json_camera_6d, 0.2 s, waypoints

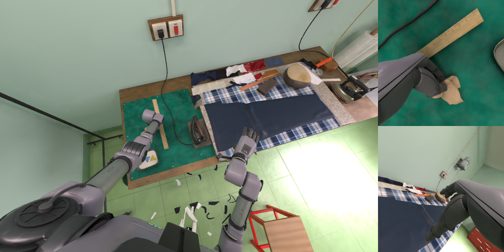R 271 67 658, 28 -13 95, 46 -85 -26, 96, tips 15 -12 123, 26 105 124, 5 106 125, -16 106 122, -40 102 103. L -310 47 990, -66 50 56, -65 -1 -76, 4, tips 15 -37 125, 21 -56 126, 5 -56 126, -11 -53 122, -30 -56 110. Base. Camera 963, 0 -36 -93
{"right": {"position": [0.271, 0.067, 0.658], "rotation": [-0.841, -0.511, 0.176, 0.463, -0.849, -0.256], "gripper": 0.096, "thumb": [0.015, -0.012, 0.123], "index": [0.026, 0.105, 0.124], "middle": [0.005, 0.106, 0.125], "ring": [-0.016, 0.106, 0.122], "little": [-0.040, 0.102, 0.103]}, "left": {"position": [-0.310, 0.047, 0.990], "rotation": [0.375, 0.865, -0.334, -0.653, -0.009, -0.757], "gripper": 0.004, "thumb": [0.015, -0.037, 0.125], "index": [0.021, -0.056, 0.126], "middle": [0.005, -0.056, 0.126], "ring": [-0.011, -0.053, 0.122], "little": [-0.030, -0.056, 0.110]}, "base": [0.000, 0.000, 0.000]}

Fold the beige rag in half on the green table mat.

{"right": {"position": [0.271, 0.067, 0.658], "rotation": [-0.841, -0.511, 0.176, 0.463, -0.849, -0.256], "gripper": 0.096, "thumb": [0.015, -0.012, 0.123], "index": [0.026, 0.105, 0.124], "middle": [0.005, 0.106, 0.125], "ring": [-0.016, 0.106, 0.122], "little": [-0.040, 0.102, 0.103]}, "left": {"position": [-0.306, 0.044, 0.988], "rotation": [0.375, 0.865, -0.333, -0.653, -0.009, -0.757], "gripper": 0.029, "thumb": [0.015, -0.024, 0.124], "index": [0.022, -0.069, 0.125], "middle": [0.005, -0.070, 0.125], "ring": [-0.012, -0.065, 0.122], "little": [-0.032, -0.067, 0.110]}, "base": [0.000, 0.000, 0.000]}
